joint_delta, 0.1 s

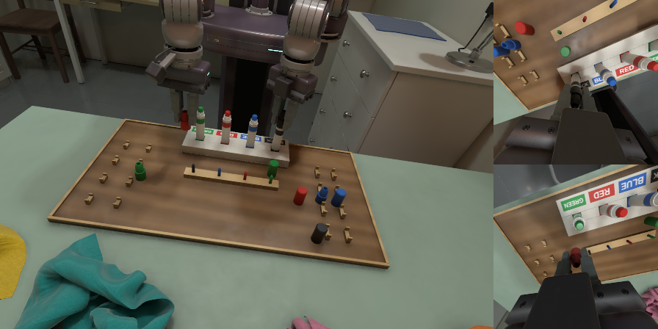R joints -13 36 5 111 0 27 -164, 433 -104 130, 0 0 -100, 7 100 0, 22. L joints -14 13 37 107 1 22 -19, 370 112 123, 0 -1 -100, -53 -85 1, 22. Torso joints 711. Base. Camera 941 51 465, -75 -1 -66, -12 99 12

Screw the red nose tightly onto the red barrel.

R500500500500500500500478 L497504498496485506242490 B500500500
